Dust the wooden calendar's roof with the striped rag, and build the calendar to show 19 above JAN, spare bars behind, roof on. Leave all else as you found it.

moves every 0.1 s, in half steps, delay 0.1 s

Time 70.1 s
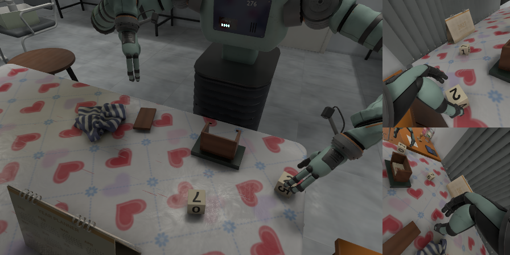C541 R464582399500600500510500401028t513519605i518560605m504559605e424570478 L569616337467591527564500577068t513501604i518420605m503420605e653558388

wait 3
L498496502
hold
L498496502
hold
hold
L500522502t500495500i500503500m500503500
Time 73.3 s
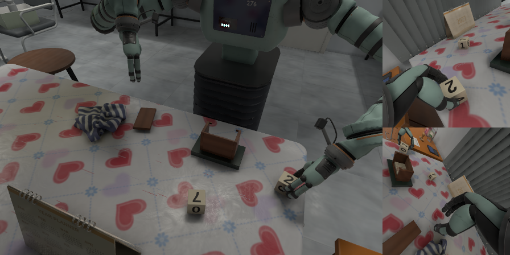C541 R467582398496600504518504402040t513513605i518566605m504566606e424568473 L568622337467590527563499578038t513486605i517436605m503435605e652562388

R556494475522456524500t500484500i500516500m500516500 L471450511517496507500
R566494470525448530500e537468390 L449448518529494512500
R570494470527444532500e551468387 L428450524540490517500
R572494470523444532500 L414452529546488520500
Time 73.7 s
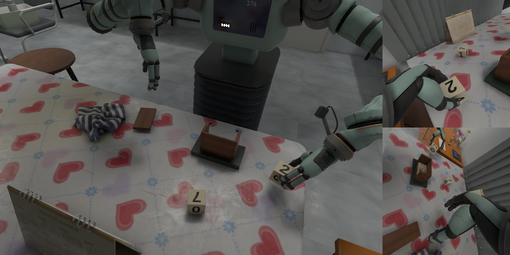C541 R478582393474595515546526415071t513498605i518581605m504581606e431560450 L559613340460582540560490579038t513486605i517436605m503435605e647561384

R572494472517444535500 L409452534550486522500
R570496476511444539500 L407452534552486522500e449514470
R570496478507444540500 L407454534552486522500e445516473
R568496478505444540500 L409456534550486522500e446522479
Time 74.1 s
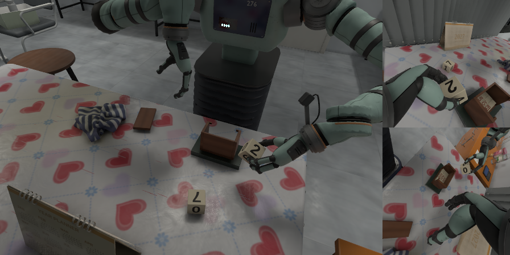C541 R492581386442581509565553445072t513497605i518582605m504582606e447552431 L538602347444554563555468577038t513486605i517436605m503435605e637564378

R568496478501444540500 L409454534550486522500e446524483
R566498478493444539500 L411458536548486522500e446526485
R564498478489444539500e567500466 L419462533544488520500e449524488
R563498481485444537500e560502475 L438468525533490515500e459520493
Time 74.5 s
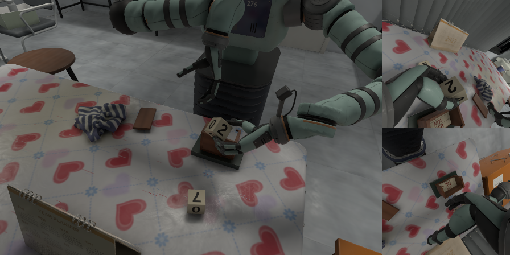C541 R507580379422558478562573473072t513497605i518582605m504582606e464549420 L518592355431518570555449567038t513486605i517436605m503435605e625568374

R554500479483446536500e549506482 L459480518521494510500
R532506471486456529500e529524491 L481490510510496505500
R507510465492468521500 L494494504
R485510471495482510500
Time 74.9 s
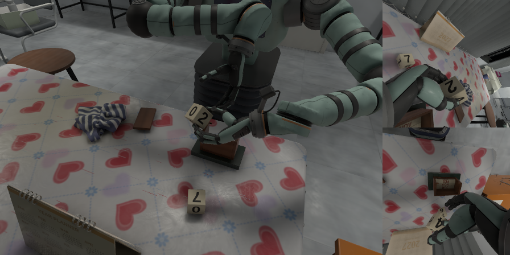C541 R517581371424534445549586486072t513497605i518582605m504582606e471553418 L510588358427503569555443561038t513486605i517436605m503435605e622570374

R478510480496492504500
R485504489
hold
hold
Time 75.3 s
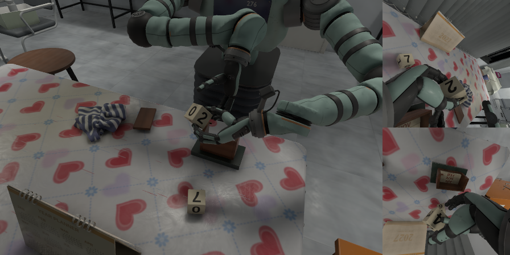C541 R514583366426531440547588487072t513497605i518582605m504582606e470557419 L510588358427503569555443561038t513486605i517436605m503435605e622570374

hold
R498498504
hold
R496496504
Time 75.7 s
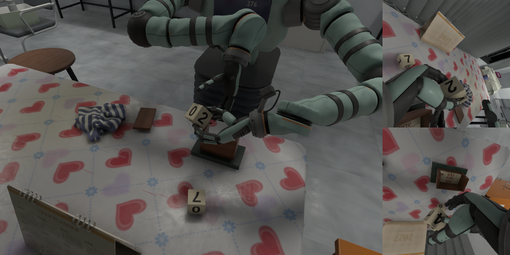C541 R514583366426531440547588487072t513497605i518582605m504582606e469557419 L510588358427503569555443561038t513486605i517436605m503435605e622570374

R496496504 L496498504
hold
R498498504
hold
hold
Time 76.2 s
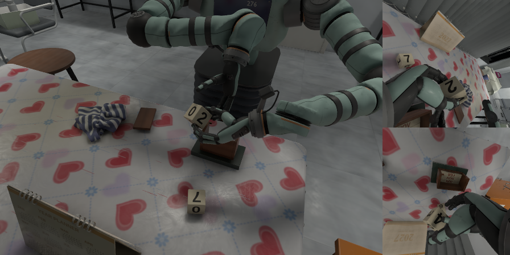C541 R513583367426531440547588487072t513497605i518582605m504582606e469557419 L510589358427503569555443561038t513486605i517436605m503435605e622570374

R494502495500502500500t500503500i499495500m500496500
R489508487498504500500
R485512485i500495500m500496500
R483512485t500502500i500495500m500496500
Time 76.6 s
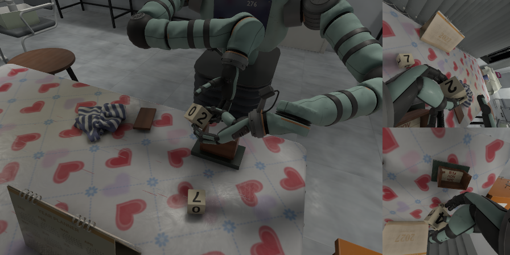C541 R511585364425530441546587486065t513500605i517577605m504578606e469559420 L510589358427503569555443561038t513486605i517436605m503435605e622570374

R487508489t500502500i500495500m500495500
R494504497i500495500
R496500500t500502500i500495500m500495500
Ri500495500m500495500 L500496504
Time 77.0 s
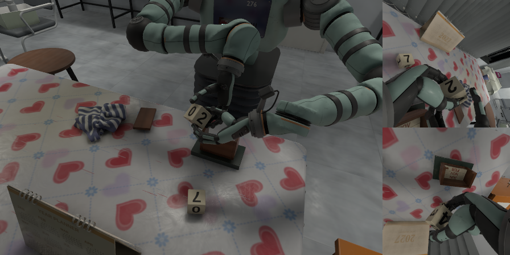C541 R509587362425530441546587486058t513502605i518571605m504573606e468561420 L510589358427503569555443561038t513486605i517436605m503435605e622570374

Rt500502500i500495500m500495500
Ri500495500m500495500 Lt500489498
Rt500502500i500495500m500495500
Ri501500500m500495500
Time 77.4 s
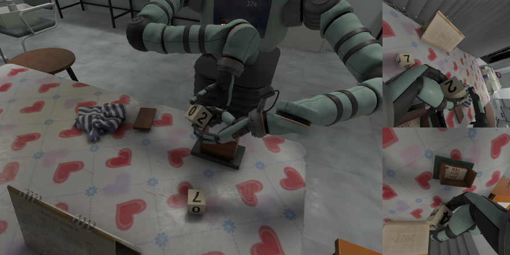C541 R509587362425530441546587486050t513504605i518566605m504567606e468561420 L510588358427503569555443561038t513486604i517436605m503435605e622570374

Ri500501500m500499500
Rt500502500
Rt500502499
hold
Rt500503500
Rt500505500
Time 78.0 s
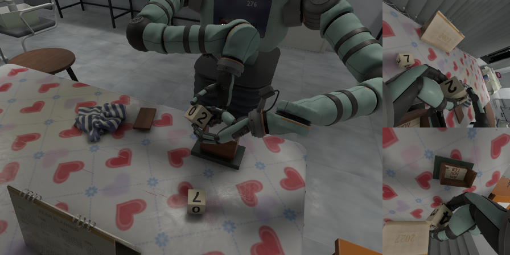C541 R509587362425530441546587486048t513507604i518567605m504567606e468561420 L510589358427503569555443561038t513486604i517436605m503435605e622570374

Rt500506500
hold
Rt499505500
Rt500502500i500498500m500498499
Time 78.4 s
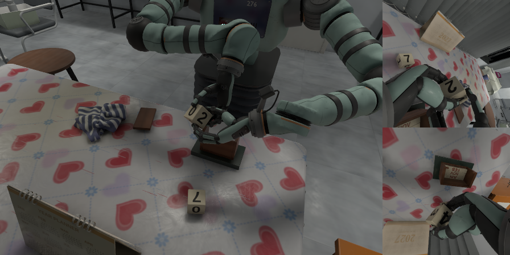C541 R509587362425530441546587486043t513512605i518568605m504568606e468561420 L510589358427503569555443561038t512486604i517436605m503435605e622570374

R500496504t500506500i500495500m500496499
Rt500510499i500492499m500494499
hold
Rt500511498i500492499m500494499
Rt501511498
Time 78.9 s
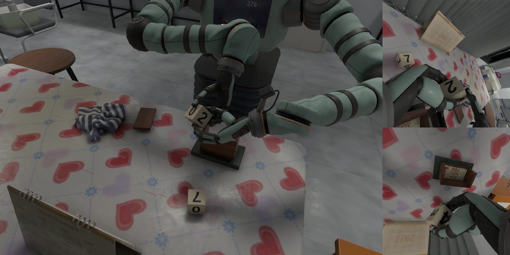C541 R509587362425530441546587486040t513513605i518566605m504566605e468561420 L510588358427503569555443561038t512486604i517436605m503435605e622570374

hold
Lt500494499i500503499m500502499
Lt501500500i500499500m500501500
Lt500501500m500499500
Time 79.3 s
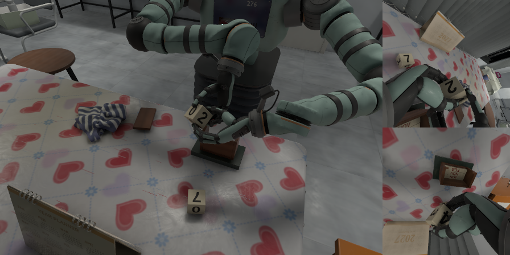C541 R509587362425530441546587486040t513513604i518566605m504566605e468561420 L510589358427503569555443561040t512487604i518435605m503435605e622570374

Lt500501500i500498500m500498500
Lt500502500i500498500m500497500
Lt500503500i500497500m500497500
Lt501508500i500492500m500493500
Lt501506500i500493500
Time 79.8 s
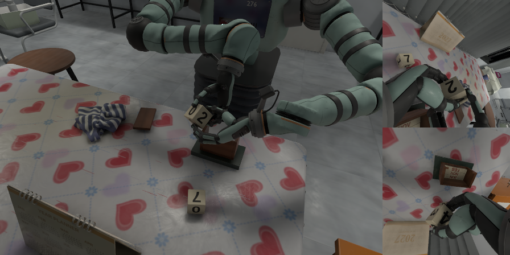C541 R509587362425530441546587486040t513513604i518566605m504566605e468561420 L510589358427503569555443561047t512491604i518431605m503431606e622570374

hold
hold
L500496502
L502496500
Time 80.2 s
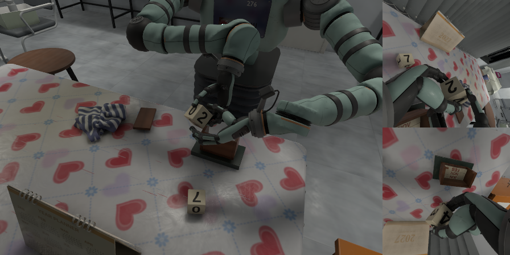C541 R509587362425530441546587486040t513513604i518566605m504566605e468561420 L510588358427503569555443561056t513495604i518426605m503426605e622570374

L508496495
L519496486
L534494475496502498500
L551492466492504497500
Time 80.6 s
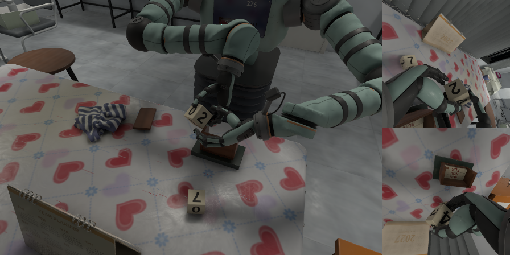C541 R509587362425530441546587486040t513513604i518566605m504566605e468561420 L515588354428504569555444561056t513495604i518426605m503426605e625570374

R504494506 L566490468481508492500
R509492511502498500500 L577488481467514485500
R516494519506494496500 L582482497454520478500
R524498528513486489500e498514504 L581480509446526475500
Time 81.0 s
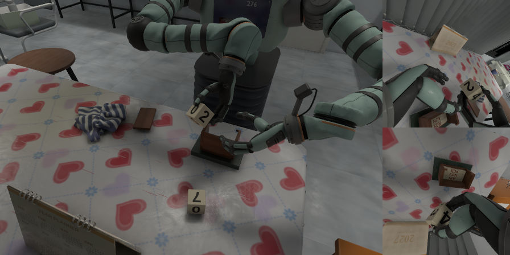C541 R512587363427532440548587489040t513513604i518566605m504566605e469560420 L532587349437529572556453568056t513495604i518426605m503426605e634562376

R529506536524476480500 L580480515441528473500
R531514537536466475500 L580482517439526473500
R533516539542460472500 L582482519439526473500
R533518539546458474500 L582482519441528471500
